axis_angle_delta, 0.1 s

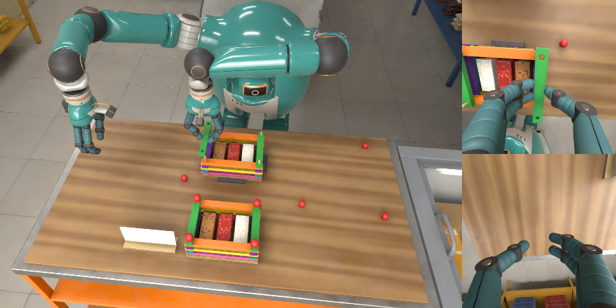R 580 -330 152, 0 0 -100, 100 9 0, 31, tips 0 -24 146, 12 24 146, -12 23 147. L 459 -70 117, 0 1 -100, 13 -99 -1, 14, tips 0 17 145, 12 -14 146, -12 -15 146. Base. Camera 1143 159 839, -65 -15 -74, -23 97 0

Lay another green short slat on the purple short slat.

right position: 0.0 0.0 0.0; gripper: 3.1; thumb: 0.0 0.0 0.0; index: 0.0 0.0 0.0; middle: 0.0 0.1 0.0
left position: 0.0 0.6 -0.8; rotation: -0.14 0.99 -0.04 0.3; gripper: 0.0; thumb: 0.0 -0.5 -0.2; index: 0.0 0.4 -0.1; middle: 0.0 0.4 -0.1
base: 0.0 0.0 0.0
